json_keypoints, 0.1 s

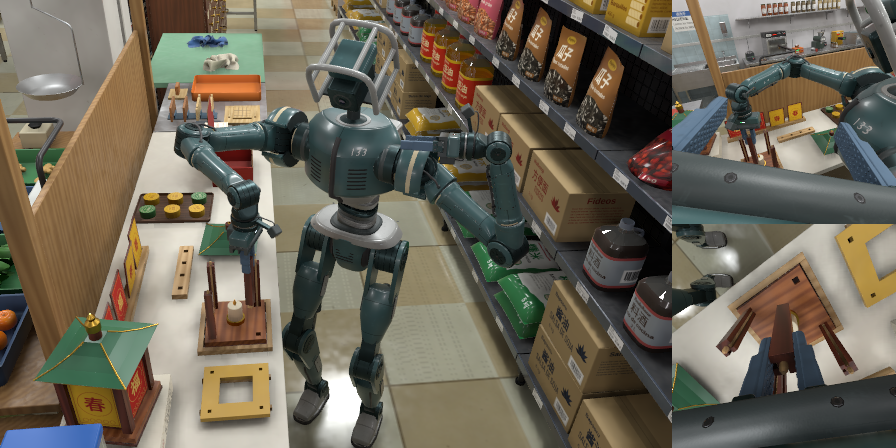R 480 -75 231, 0 1 -100, 98 21 0, 19. L 236 233 548, 24 -97 -7, -93 -20 -32, 110. Base. Camera 1482 619 1154, -76 -35 -55, -43 90 4
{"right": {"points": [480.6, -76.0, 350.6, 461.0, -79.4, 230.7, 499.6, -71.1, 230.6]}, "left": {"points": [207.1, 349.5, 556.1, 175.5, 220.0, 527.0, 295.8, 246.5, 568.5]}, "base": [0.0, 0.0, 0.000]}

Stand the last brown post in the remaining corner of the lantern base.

{"right": {"points": [492.0, -59.3, 333.6, 478.0, -64.5, 213.6, 505.6, -53.9, 213.6]}, "left": {"points": [207.1, 349.5, 556.1, 175.4, 220.0, 526.9, 295.7, 246.5, 568.5]}, "base": [-0.2, 0.1, 0.000]}
